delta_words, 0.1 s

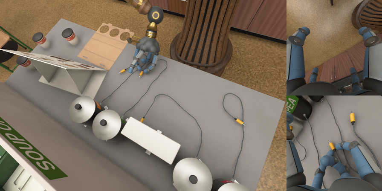R -138 744 467, -35 68 -64, 32 73 60, 95, tips 0 -141 158, 20 -1 175, 0 -26 113, -17 0 177. L 859 339 447, 0 100 0, -94 0 34, 195, tips 0 110 179, 110 0 179, 0 -110 179, -110 0 179. Base. Camera 762, -17 91 37, 98 18 0

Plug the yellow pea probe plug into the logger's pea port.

R left 1 down 3 tipaway 0 open 1t500500500i496501501m500500500r500500501 L away 1 B500500500
